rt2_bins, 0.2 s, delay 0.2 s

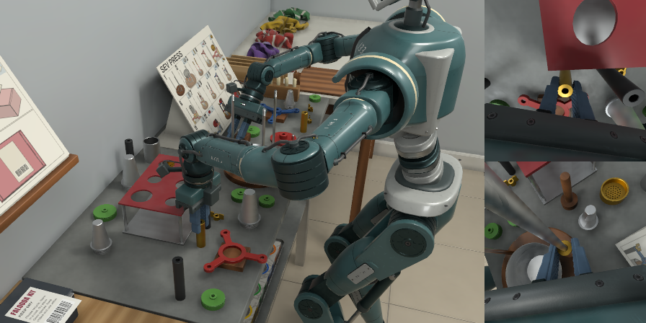R 451 82 84, 11 61 -78, 98 -18 0, 20. L 354 431 63, 0 0 -100, -9 -100 0, 21. Base. Camera -162 1244 828, 38 -76 -53, -89 -45 1

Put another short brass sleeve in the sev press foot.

0 128 128 128 127 127 128 180 128 128 138 128 128 128 223 128 128 128
